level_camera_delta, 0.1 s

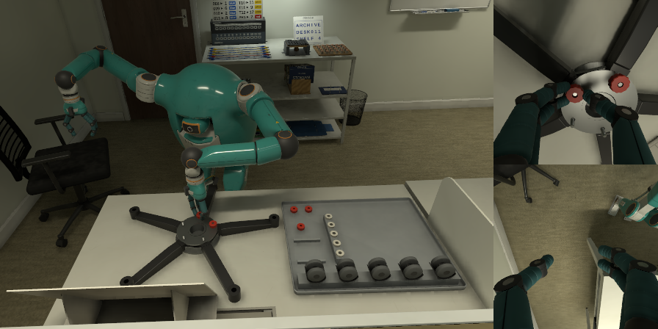R -728 679 1270, 0 100 -1, 100 0 4, 67, tips 0 -43 145, 12 41 147, -12 42 147. L -192 810 883, -1 100 -1, 51 -1 -86, 17, tips 0 18 145, 12 -16 146, -12 -16 146. Base. Camera 872, -2 56 83, 100 3 0

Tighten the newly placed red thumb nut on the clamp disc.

R500500500500500500501t500500500i500500500m500500500 L499503500500552500485t500473486i500520491m500519492 B500500500
